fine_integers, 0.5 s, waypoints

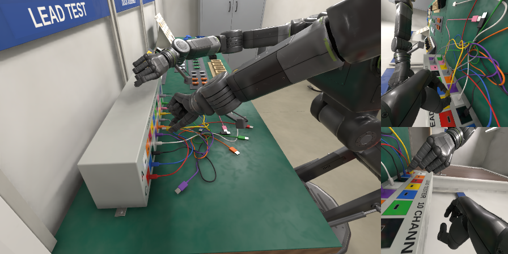R 728 39 194, 84 33 -42, -17 91 37, 6, tips 17 31 106, 18 62 108, 6 43 74, -10 40 66, -21 39 59. L 612 133 102, 68 -3 -73, 2 100 -2, 3, tips 16 -34 124, 15 -60 126, 7 -45 63, -10 -43 55, -22 -42 51. Base. Camera 572 622 431, -2 -83 -56, -100 4 -2
72810,3874,19393,498,20460,5091,633,1724,3150,10644,1781,6234,10780,603,4332,7394,-960,4024,6616,-2140,3871,5927,61247,13331,10197,142,23956,-308,311,1599,-3438,12377,1548,-5989,12578,686,-4511,6251,-999,-4329,5528,-2192,-4213,5064,0,0,0

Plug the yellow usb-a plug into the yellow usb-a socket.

72809,3949,19430,492,20459,5087,609,1738,3093,10651,1794,6249,10751,572,4330,7350,-962,4028,6631,-2091,3881,5889,63400,13184,9967,781,23930,-833,0,1707,-4818,11895,1753,-4558,12072,682,-4466,6286,-1040,-4291,5542,-2132,-4156,5077,-4,0,1
